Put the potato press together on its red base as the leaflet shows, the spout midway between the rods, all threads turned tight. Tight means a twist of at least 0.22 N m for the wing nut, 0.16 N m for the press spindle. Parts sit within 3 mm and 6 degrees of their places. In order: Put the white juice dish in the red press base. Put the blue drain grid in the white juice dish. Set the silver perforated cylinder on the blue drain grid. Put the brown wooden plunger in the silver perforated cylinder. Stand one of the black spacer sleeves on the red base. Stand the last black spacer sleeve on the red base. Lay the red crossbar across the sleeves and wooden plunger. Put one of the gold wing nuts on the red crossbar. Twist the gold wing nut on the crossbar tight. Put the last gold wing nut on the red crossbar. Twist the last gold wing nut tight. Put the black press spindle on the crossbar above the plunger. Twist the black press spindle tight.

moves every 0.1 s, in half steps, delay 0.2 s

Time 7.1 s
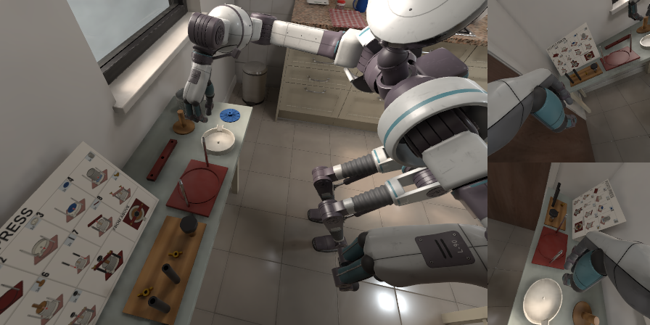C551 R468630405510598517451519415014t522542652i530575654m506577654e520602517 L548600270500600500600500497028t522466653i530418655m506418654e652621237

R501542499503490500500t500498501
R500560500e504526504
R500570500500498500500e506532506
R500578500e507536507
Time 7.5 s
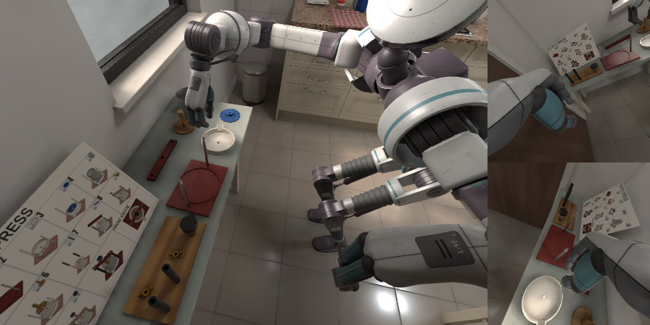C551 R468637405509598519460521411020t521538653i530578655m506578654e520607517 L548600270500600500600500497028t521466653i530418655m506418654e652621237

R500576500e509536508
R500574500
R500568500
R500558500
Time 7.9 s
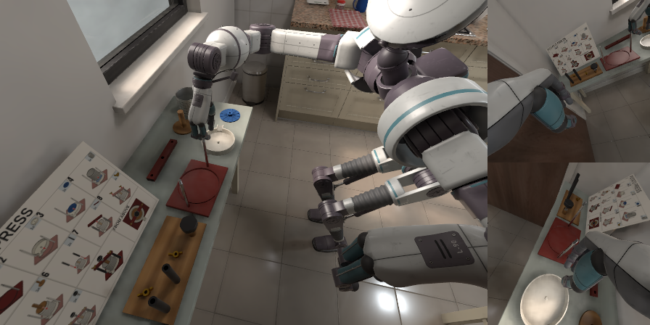C551 R468653405510598519460521411020t521538653i530578655m506578654e521614518 L548600270500600500600500497028t521466653i530418655m506418654e652621237

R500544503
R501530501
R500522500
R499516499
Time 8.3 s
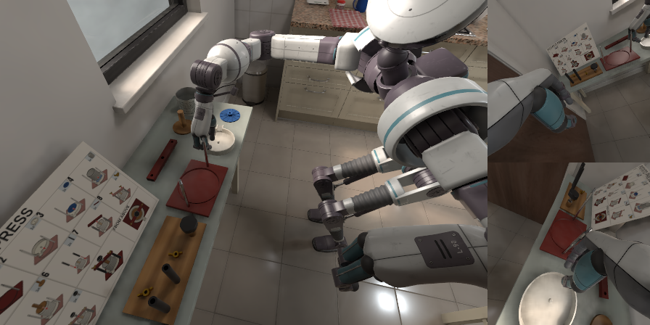C551 R468665405510598519460522411020t521538653i530578655m506578654e523620518 L548600270500600500600500497028t521466653i530418655m506418654e652621237

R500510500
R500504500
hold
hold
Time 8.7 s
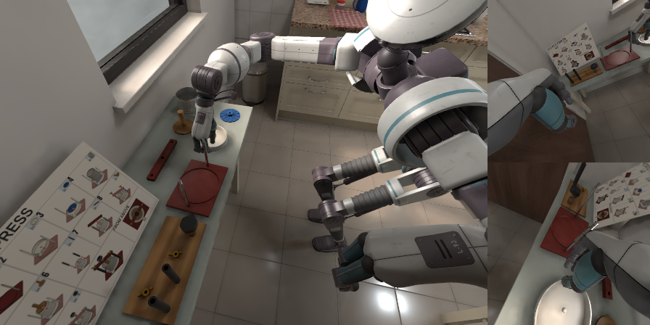C551 R468668405510598519460521411020t521538653i530578655m506578654e523621518 L548600270500600500600500497028t521466653i530418655m506418654e652621237

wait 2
R484490510
R469482520e499480504
R455476529500498500500e497478503
R451482530
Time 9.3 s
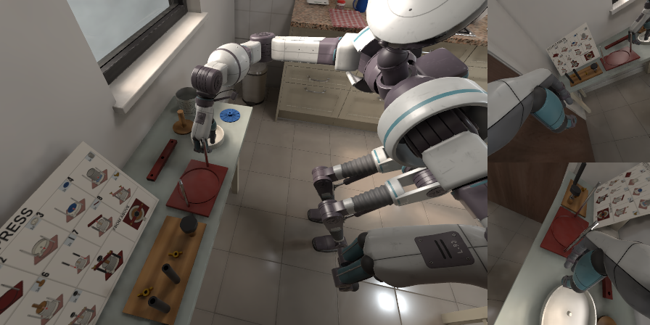C551 R466666406509598519460521411020t521538653i530578655m506578654e523619518 L548600270500600500600500497028t521466653i530418655m506418654e652621237

R462498524500498500500
R476516516
R489522509
R494518503
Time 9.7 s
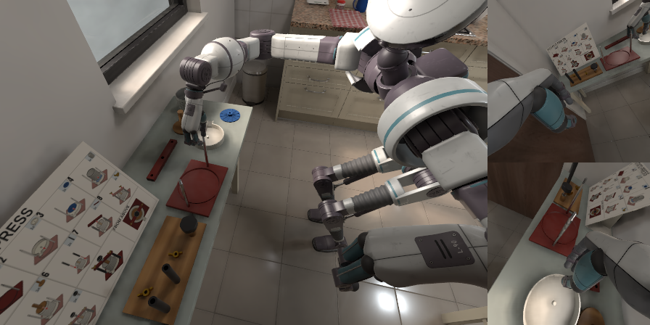C551 R457664411509598519461521410020t521538653i530578655m506578654e522619518 L548600270500600500600500497028t521466653i530418655m506418654e652621237

hold
R500504500500498500500
hold
hold
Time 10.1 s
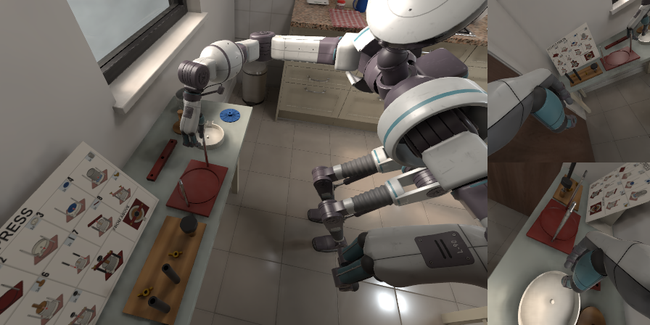C551 R456667412509598519461521410020t521538653i530578655m506578654e523620518 L548600270500600500600500497028t521466653i530418655m506418654e652621237

hold
R503520497500498500500
R506538497500494500500
R504540499
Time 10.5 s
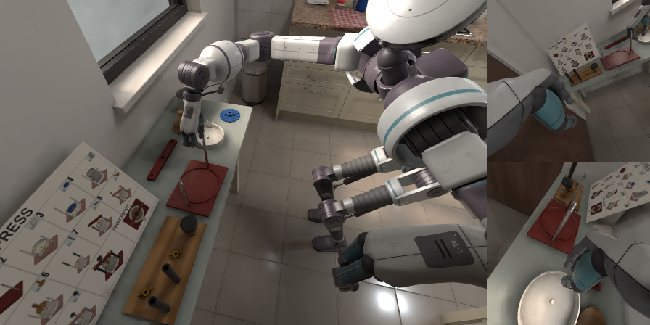C551 R456668412509598519462521410020t521538653i530578655m506578654e523621518 L548600270500600500600500497028t521466653i530418655m506418654e652621237

R500528500
R500520500
R500512500
hold
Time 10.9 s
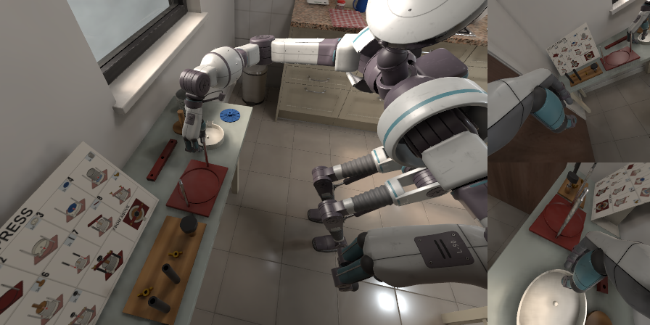C551 R457676412509598519464521409020t521538653i530578655m506578654e523624518 L548600270500600500600500497028t521466653i530418655m506418654e652621237

hold
R500500500t500503500i500498500m500499500
Rt500506500i500495500m500495500
Ri500495500
Rt500506500i500495500m500495500
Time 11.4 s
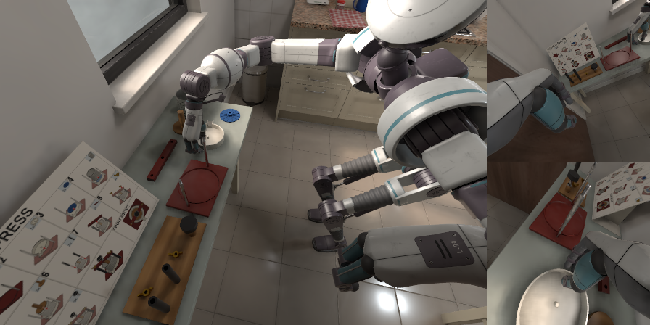C551 R457676412509598519464521409017t521540654i530576655m506577654e523625518 L548600270500600500600500497028t521466653i530418655m506418654e652621237

Rt500505500i500495500m500495500
Rt500505500i500495500m500495500
Rt500505500i500494500m500495500
Rt500505500i500494500m500495500
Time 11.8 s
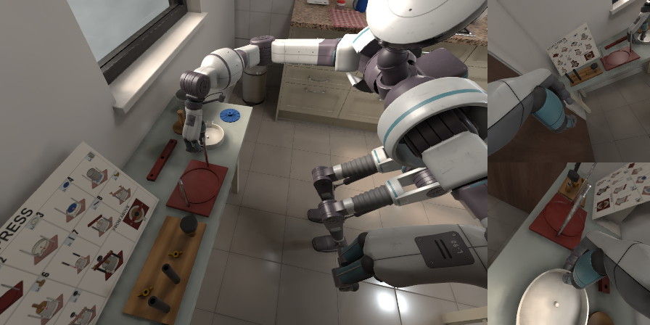C551 R457676412509598519464521409004t521546654i530570655m506570654e523625518 L548600270500600500600500497028t521466653i530418655m506418654e652621237

Rt500504498i500497498m500499499
Rt501512495i500493496m500497498
Rt502520492i500489495m500495497
Rt503521492i499487495m500494497
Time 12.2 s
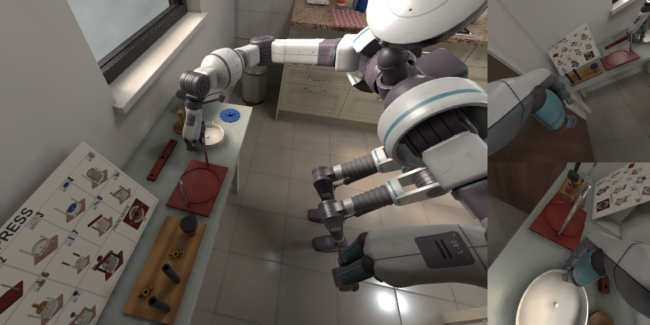C551 R457676412509598519464521409000t521548653i530567654m506568654e524625518 L548600270500600500600500497028t521466653i530418655m506418654e652621237

R500496500
R500480500
R500460500e494474500
R500434500e492462500
R500418500e490458499
